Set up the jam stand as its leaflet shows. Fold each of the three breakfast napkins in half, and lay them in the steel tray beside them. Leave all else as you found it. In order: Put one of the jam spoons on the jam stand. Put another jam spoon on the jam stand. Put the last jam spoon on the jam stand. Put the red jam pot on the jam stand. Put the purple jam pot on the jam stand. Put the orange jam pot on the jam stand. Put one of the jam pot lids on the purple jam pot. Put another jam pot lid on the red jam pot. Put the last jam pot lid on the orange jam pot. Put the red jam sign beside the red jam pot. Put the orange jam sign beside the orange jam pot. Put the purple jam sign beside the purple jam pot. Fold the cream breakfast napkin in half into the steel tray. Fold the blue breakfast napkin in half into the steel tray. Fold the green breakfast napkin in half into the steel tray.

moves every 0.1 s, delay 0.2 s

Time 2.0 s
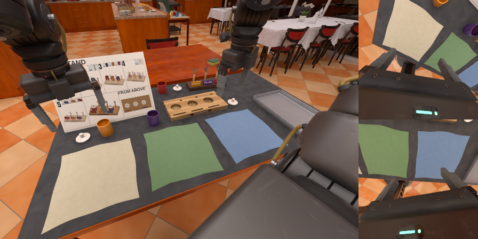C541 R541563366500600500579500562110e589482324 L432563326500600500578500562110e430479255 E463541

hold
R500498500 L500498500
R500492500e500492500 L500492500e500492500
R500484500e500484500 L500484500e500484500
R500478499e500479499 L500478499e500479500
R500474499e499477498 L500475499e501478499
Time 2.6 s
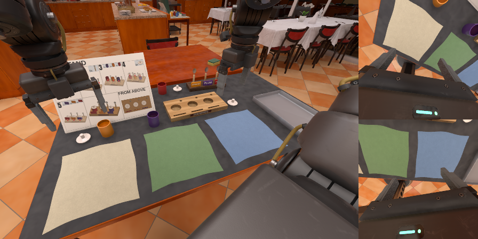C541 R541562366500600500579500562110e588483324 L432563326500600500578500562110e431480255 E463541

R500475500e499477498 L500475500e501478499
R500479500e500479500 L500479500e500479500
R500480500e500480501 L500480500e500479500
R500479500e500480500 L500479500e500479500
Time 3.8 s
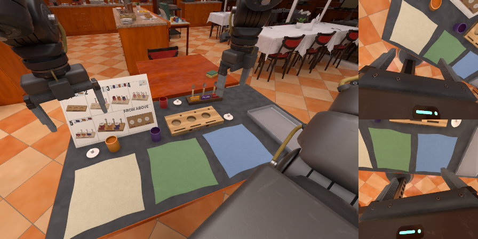C541 R541563366500600500578500562110e588482325 L432563326500600500578500562110e430480255 E463541

hold
hold
B500500498
B500500492
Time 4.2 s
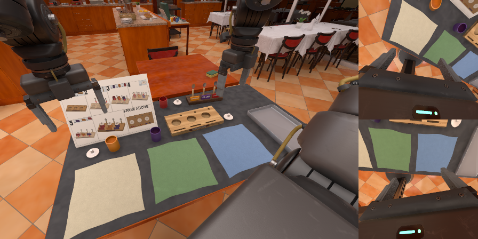C541 R541563366500600500579500562110e589482324 L432563326500600500578500562110e430479255 E463541

B500500483
B500500474
B500500466
R502500500 B500500458
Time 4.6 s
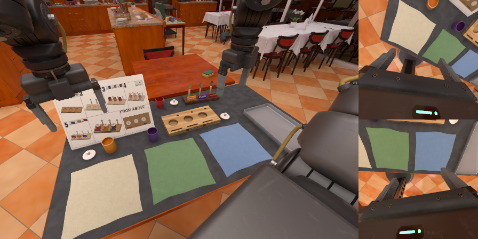C541 R541563366500600500579500562110e589482324 L432563326500600500578500562110e431479255 E463541

L501499500 B500500451
B500500444
R501499499 L501500500 B500500438
L501500500 B500500433
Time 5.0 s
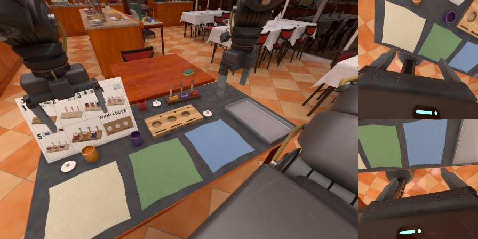C541 R541563366500600500579500562110e587482326 L433563326500600500578500562110e430479254 E463541

B500500429
B500500425
B500500422
B500500421
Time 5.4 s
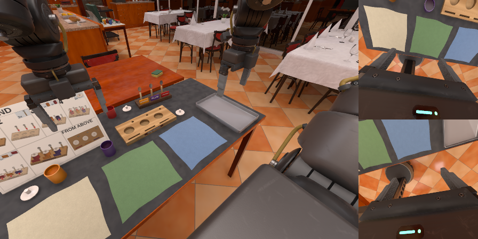C541 R541563366500600500579500562110e586482326 L433563326500600500578500562110e430480253 E463541

B500500419
B500500419
B500500419
B500500422
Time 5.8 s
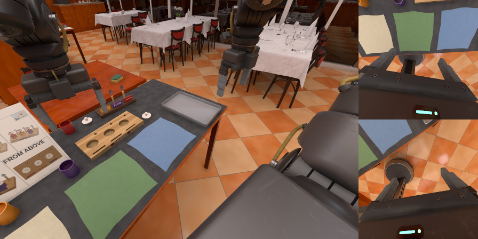C541 R541563366500600500579500562110e586482327 L433563326500600500578500562110e430480253 E463541

B500500423
B500500428
B500500432
B500500436
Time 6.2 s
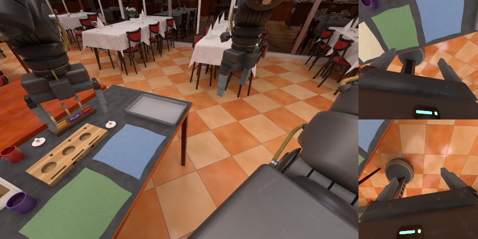C541 R541563366500600500579500562110e586482326 L433563326500600500578500562110e430480253 E463541

B500500442
B500500449
B500500456
B500500463
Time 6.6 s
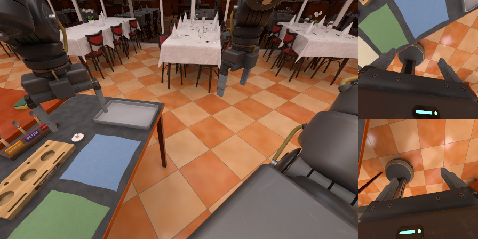C541 R541563366500600500579500562110e587482326 L433563326500600500578500562110e430480254 E463541

R498500500 B500500471
L499500499 B500500479
B500500487
L498500499 B501500495
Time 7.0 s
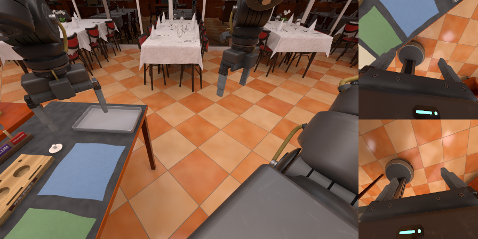C541 R541563366500600500578500562110e588482325 L433563326500600500578500562110e430480255 E463541

B510500500
B524500501
R497501503 B539500500
B548500500
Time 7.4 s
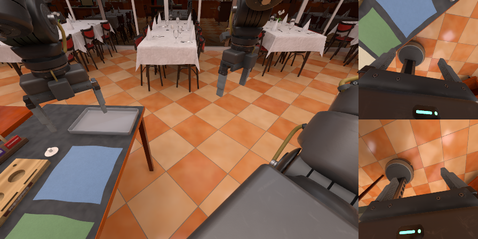C541 R540562366500600500578500562110e588482325 L432562326499600500578500562110e430480256 E463541

B553500500
B551500500
R501498497 B545500500
B533500500
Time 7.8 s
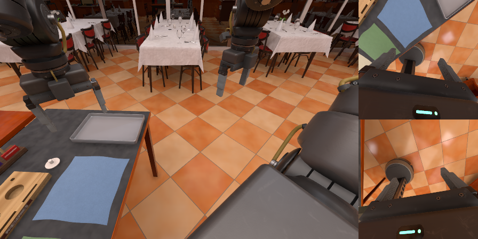C541 R541563366500600500579500562110e591482321 L432563326500600499578500562110e433479252 E463541

B518500500
B506500503
B504500510
B507500521
